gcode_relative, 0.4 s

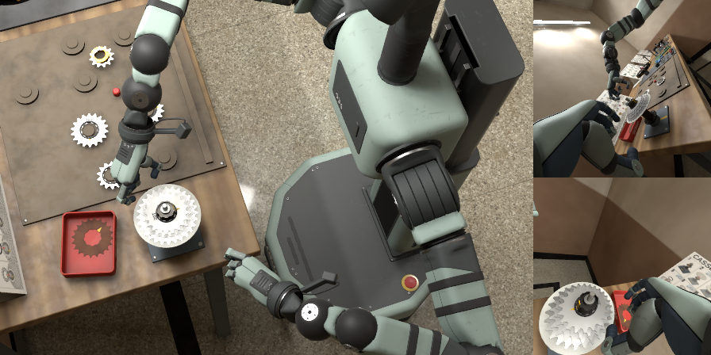R 529 5 1006, -17 26 -95, 83 55 1, 31, tips 13 10 91, 13 69 91, 5 37 63, -8 34 56. L 405 208 1000, 27 -39 -88, -50 73 -47, 31, tips 13 -9 91, 13 -69 91, 5 -37 62, -8 -34 56. Base. Camera 506 592 2453, -13 -35 -93, -95 31 1

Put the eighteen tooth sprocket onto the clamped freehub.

T1 G91 G1 X0.0 Y0.0 Z0.0 A0.0 B0.0 C0.0 S61.8
T1 M100 (thumb) 1.2 -20.2 8.3
T1 M100 (index) 1.5 26.7 2.7
T1 M100 (middle) -1.5 24.1 27.6
T1 M100 (ring) -0.9 11.0 24.9
T2 G91 G1 X0.6 Y0.4 Z0.2 A-0.2 B0.0 C-0.1 S30.6
